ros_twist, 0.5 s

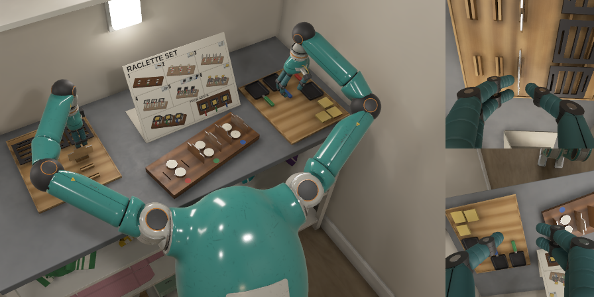R 468 -333 254, 1 0 -100, -14 99 0, 46, tips 0 -32 145, 12 31 146, -12 31 147. L 544 412 112, 1 -1 -100, 96 27 1, 15, tips 0 17 145, 12 -16 146, -12 -16 146. Base. Camera -674 304 1431, 61 -21 -76, -28 -96 4

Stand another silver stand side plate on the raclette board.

right_twist: {linear: {x: 0.000, y: 0.000, z: 0.000}, angular: {x: 0.00, y: 0.00, z: 0.00}}
right_gripper: {position: 0.047}
right_thumb: {thumb_x: 0.000, thumb_y: 0.000, thumb_z: 0.000}
right_index: {index_x: 0.000, index_y: 0.000, index_z: 0.000}
right_middle: {middle_x: 0.000, middle_y: 0.000, middle_z: 0.000}
left_twist: {linear: {x: -0.004, y: 0.006, z: -0.037}, angular: {x: 0.00, y: 0.00, z: 0.02}}
left_gripper: {position: 0.015}
left_thumb: {thumb_x: 0.000, thumb_y: 0.000, thumb_z: 0.000}
left_index: {index_x: 0.000, index_y: 0.000, index_z: 0.000}
left_middle: {middle_x: 0.000, middle_y: 0.000, middle_z: 0.000}
cmd_vel: {linear: {x: 0.000, y: 0.000}, angular: {z: 0.000}}
